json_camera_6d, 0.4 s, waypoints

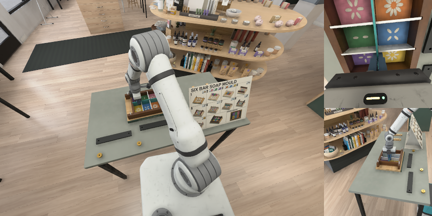R -169 -42 880, 0 60 80, 27 77 -58, 3. Base. Camera 1563, 0 -60 -80
{"arm": {"position": [-0.169, -0.042, 0.880], "rotation": [0.964, -0.212, 0.159, 0.265, 0.771, -0.578], "gripper": 0.003}, "base": [0.000, 0.000, 0.000]}

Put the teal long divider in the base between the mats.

{"arm": {"position": [-0.169, -0.038, 0.884], "rotation": [0.964, -0.212, 0.159, 0.265, 0.772, -0.578], "gripper": 0.000}, "base": [0.000, 0.000, 0.000]}
